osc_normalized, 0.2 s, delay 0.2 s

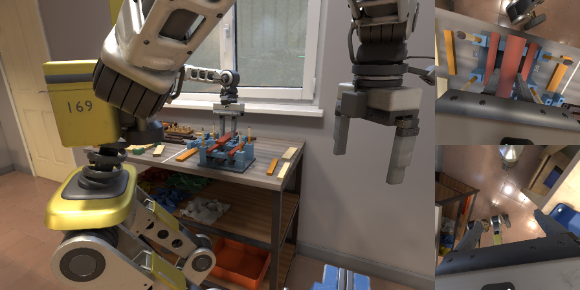R 398 -284 231, 0 0 -100, 0 -100 0, 110. L 316 302 116, -9 -10 -99, -78 63 0, 33. Base. Camera 86 -614 402, 19 93 -33, 98 -21 -4

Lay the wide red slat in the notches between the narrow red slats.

[0.000, 0.000, 0.000, 0.000, 0.000, 0.000, -1.00, -0.003, -0.004, -0.026, 0.000, 0.000, 0.000, 1.00, 0.000, 0.000, 0.000]
